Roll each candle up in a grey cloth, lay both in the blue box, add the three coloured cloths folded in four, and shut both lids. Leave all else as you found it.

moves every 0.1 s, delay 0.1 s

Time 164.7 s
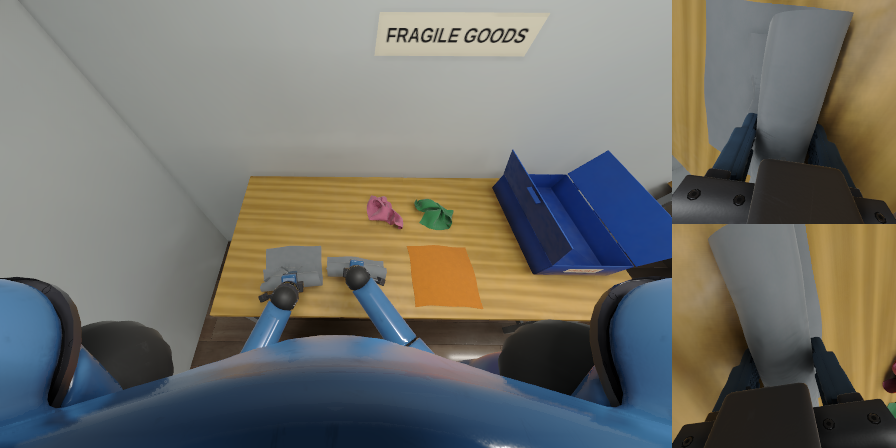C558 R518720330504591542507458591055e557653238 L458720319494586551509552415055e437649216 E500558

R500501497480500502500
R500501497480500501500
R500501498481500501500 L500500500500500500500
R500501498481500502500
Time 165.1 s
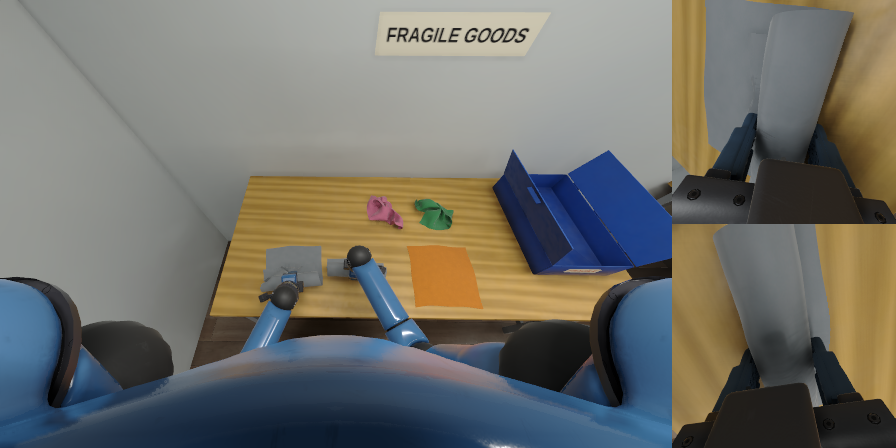C558 R519720329502599514508486599055e551653249 L458720319494586551509552415055e437649215 E500558

R500501498481500502500
R500501498481500501500
R500501498481500501500
R500502497481500502500
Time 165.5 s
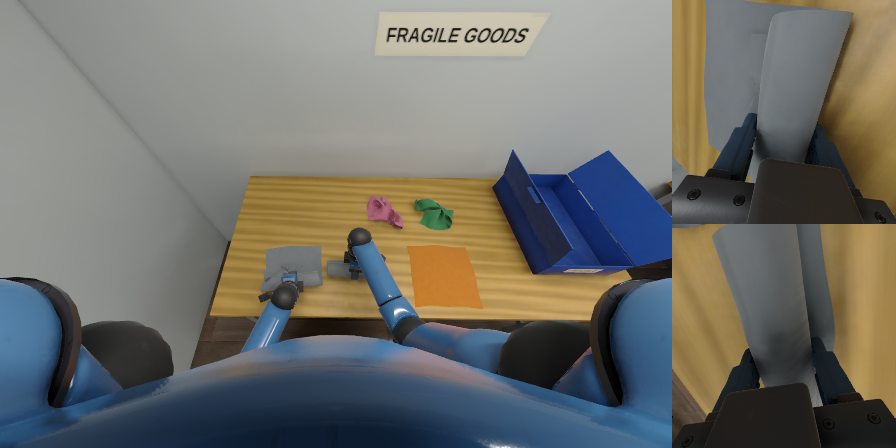C558 R518720329499599486508514599055e547651263 L458720319495586551509552415055e437649215 E500558

R500502497481500502500
R501502497480500501500
R500503497481500501500
R500503498483500501500
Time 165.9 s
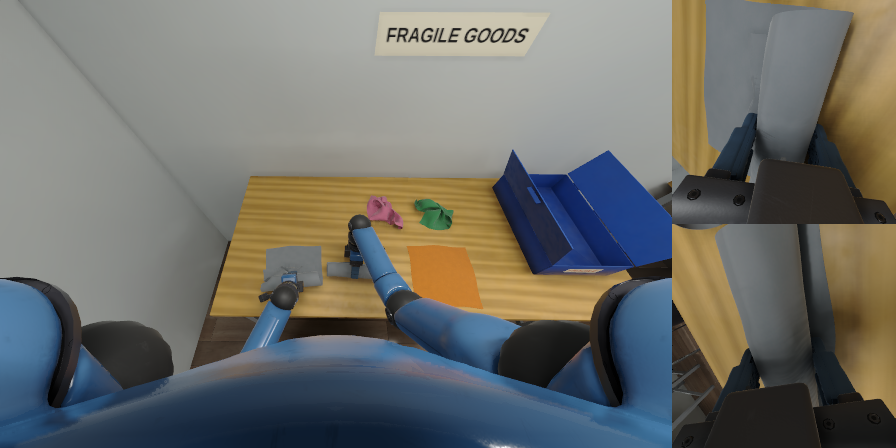C558 R518720328497591458507542591055e543646279 L458720319495586551509552415055e437649216 E500558

R500503497489500501500
hold
R501504497
hold
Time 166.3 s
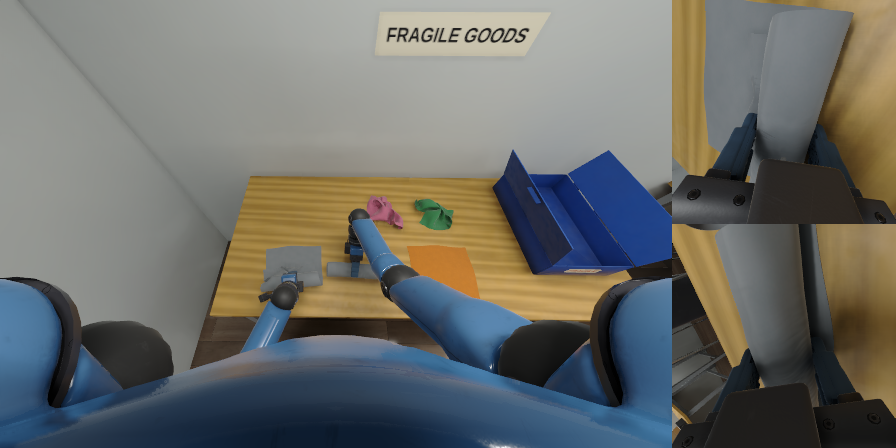C558 R518720328496583444506556582055e541639290 L458720319495586551509551415055e437649215 E500558

hold
L500499501
L500500502500500500510
L500500502500500500506
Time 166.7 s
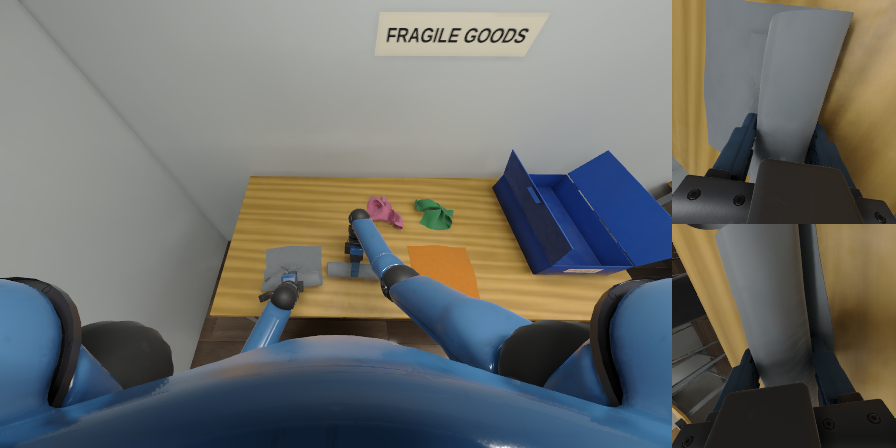C558 R518720328496583444506556582055e541639291 L458720319495586551509551415055e437649216 E500558

hold
hold
L500500500500500500509
L500497501
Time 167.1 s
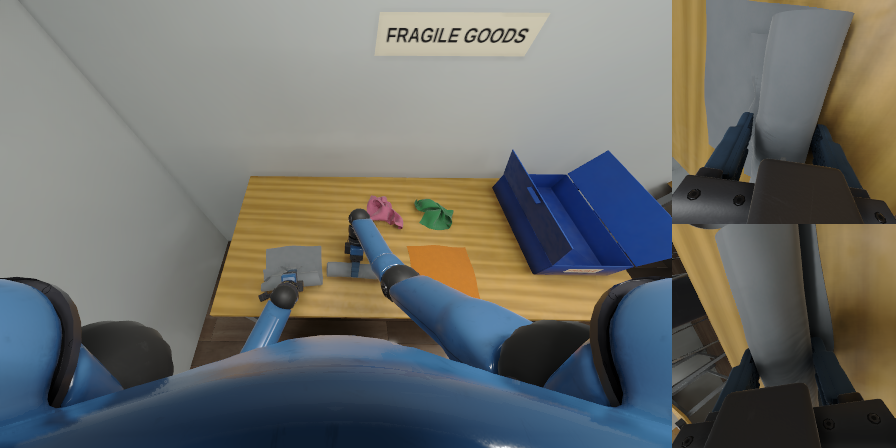C558 R518720328496583444506556582055e541639291 L458720319495586551509551415061e437649216 E500558

L500494501
hold
hold
hold
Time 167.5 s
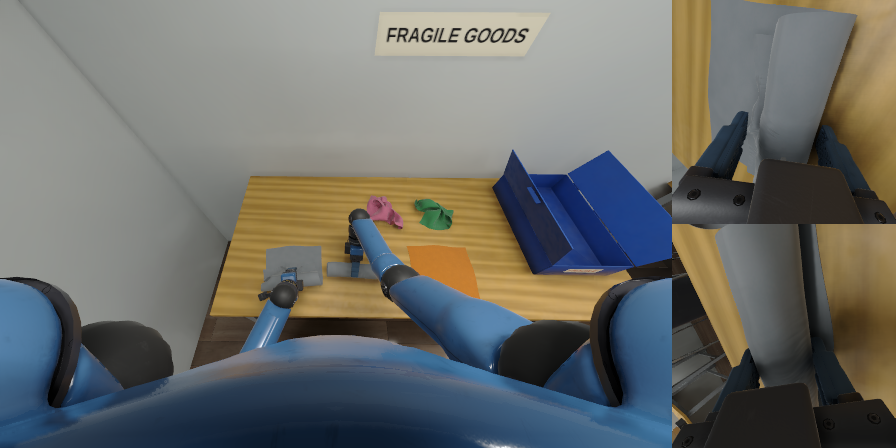C558 R518720328496583444506556582055e541639291 L458719319495586551509551415074e437649216 E500558

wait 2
L501494497
L501487494
L501481490
L501478488500500500486
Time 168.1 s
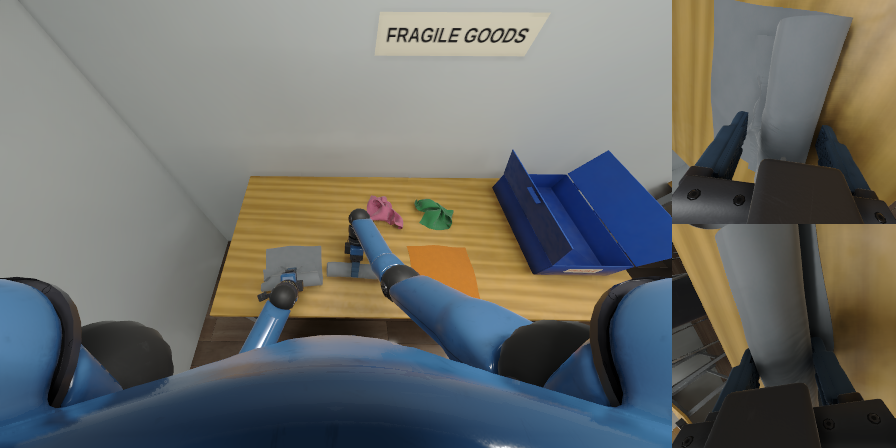C558 R518720328496583444506556582055e541639291 L458716318495586551509551415074e436648214 E500558

L502480490501498498500
L501485493501495496500
L501491498502491494500
L500496501503488492500
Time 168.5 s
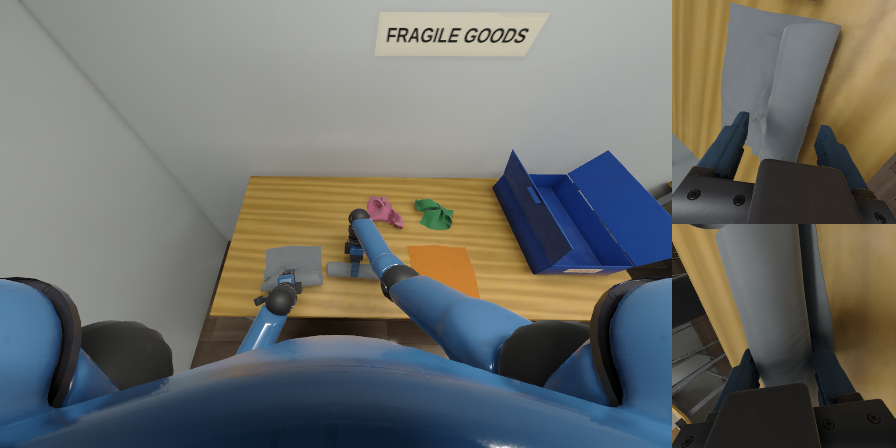C558 R518720328496583444506556582055e541639291 L459708314496585552514552416065e433646209 E500558

L500498503503486491500
L500498503503486491500
L501498502503486491500
L500498502503487491500
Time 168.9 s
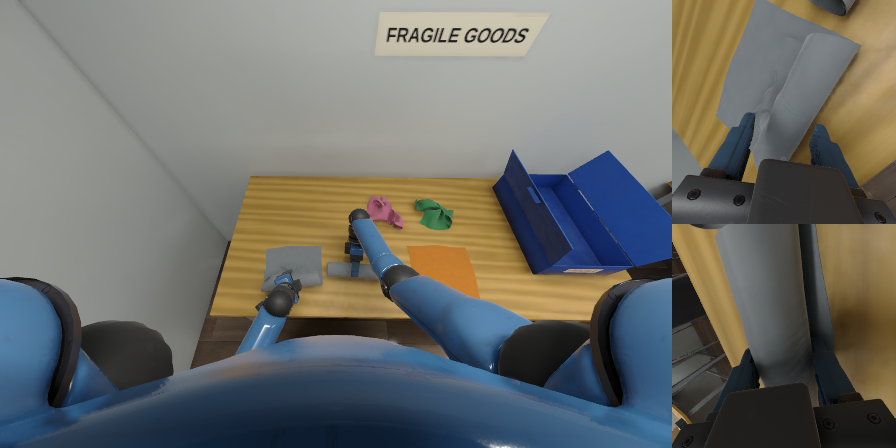C558 R518720328496583444506556582055e541639291 L459706315496583555537552423060e433646208 E500558

L500498503503487491500
L500498502503486491500
L500498502503486491500
L500497502503487491500
